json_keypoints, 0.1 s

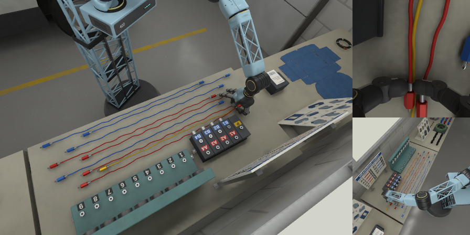R 870 88 6, -3 7 -100, -91 41 5, 6, tips 0 -16 157, 30 120 160, 0 13 161, -30 122 160. Base. Camera 796 -588 907, -19 40 -89, 84 54 6
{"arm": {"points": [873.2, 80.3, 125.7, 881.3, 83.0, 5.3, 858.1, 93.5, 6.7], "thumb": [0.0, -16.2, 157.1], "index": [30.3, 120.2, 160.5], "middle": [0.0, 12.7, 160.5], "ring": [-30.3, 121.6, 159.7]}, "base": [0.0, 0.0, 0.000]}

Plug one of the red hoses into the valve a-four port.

{"arm": {"points": [873.3, 80.5, 126.2, 879.0, 84.2, 6.0, 860.8, 92.4, 7.0], "thumb": [0.0, -14.2, 156.5], "index": [30.3, 118.8, 161.8], "middle": [0.0, 7.9, 158.0], "ring": [-30.3, 119.5, 161.4]}, "base": [0.2, 0.0, 0.000]}
